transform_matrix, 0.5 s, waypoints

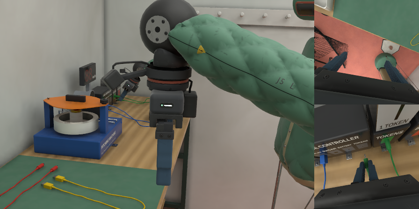R 836 -819 55, 52 -7 -85, -14 -99 0, 11. L 561 627 332, 0 0 -100, 0 -100 0, 110. Base. Camera 556 1166 572, 4 -96 -26, -100 -5 3
right matrix: 0.843 -0.140 0.520 0.836 -0.118 -0.990 -0.074 -0.819 0.525 0.001 -0.851 0.055; gripper: 0.011
left matrix: 1.000 0.004 0.000 0.561 0.004 -1.000 0.003 0.627 0.000 -0.003 -1.000 0.332; gripper: 0.110
base: 0.000 0.000 0.000

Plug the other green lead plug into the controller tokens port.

right matrix: 0.843 -0.140 0.519 0.849 -0.118 -0.990 -0.074 -0.819 0.524 0.001 -0.852 0.054; gripper: 0.000
left matrix: 1.000 0.004 0.001 0.562 0.004 -1.000 0.002 0.627 0.001 -0.002 -1.000 0.332
